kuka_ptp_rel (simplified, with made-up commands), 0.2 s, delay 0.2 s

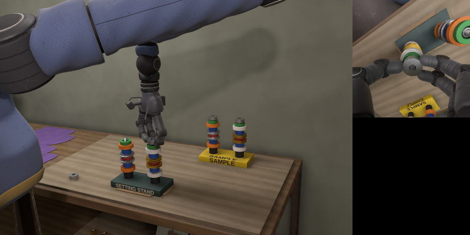R joints 114 54 -120 134 -73 3 117, 542 -286 183, -1 0 -100, 63 78 -1, 25, tips 0 -25 158, 15 23 160, -15 22 160. Torso joints 785. Base. Camera -484 -818 612, 88 38 -29, 38 -92 -5

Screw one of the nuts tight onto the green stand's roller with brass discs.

PTP_REL {A1 -0.37, A2 0.38, A3 0.43, A4 0.03, A5 -0.01, A6 -0.14, A7 16.67}
GRIP(10.1)
